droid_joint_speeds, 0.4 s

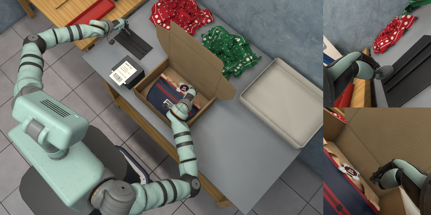R joints 49 36 -51 96 24 -64 77, 603 -88 72, 37 8 -93, 91 20 37, 0, tips 11 41 102, 21 40 104, 3 42 105. L joints 49 68 -57 77 50 -31 55, 631 419 51, 25 1 -97, -97 -3 -25, 3, tips 13 -37 104, 18 -54 106, 4 -52 106. Torso joints 237. Base. Camera 165 -379 1367, 22 25 -94, 71 -70 -3

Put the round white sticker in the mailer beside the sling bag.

[0.00, 0.00, 0.00, 0.00, 0.00, 0.00, 0.00, 1.00, 0.000, 0.000, 0.000, 0.000, 0.000, 0.000, 0.000, 0.000, 0.000, 0.03, 0.06, 0.00, 0.06, 0.07, -0.06, 0.00, 1.00, 0.000, 0.000, 0.000, 0.000, 0.017, 0.000, 0.000, 0.018, 0.000, 0.000, 0.000, 0.000, 0.000]
